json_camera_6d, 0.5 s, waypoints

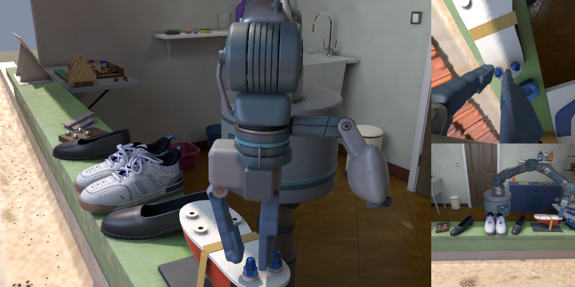R 55 142 540, 1 94 33, 99 4 -16, 19. Base. Camera 470, -1 -95 -33
{"arm": {"position": [0.055, 0.142, 0.540], "rotation": [0.164, -0.331, 0.929, 0.986, 0.045, -0.158], "gripper": 0.019}, "base": [0.000, 0.000, 0.000]}

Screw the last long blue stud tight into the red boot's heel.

{"arm": {"position": [0.050, 0.138, 0.550], "rotation": [-0.858, -0.164, 0.487, 0.514, -0.298, 0.804], "gripper": 0.019}, "base": [0.000, 0.000, 0.000]}
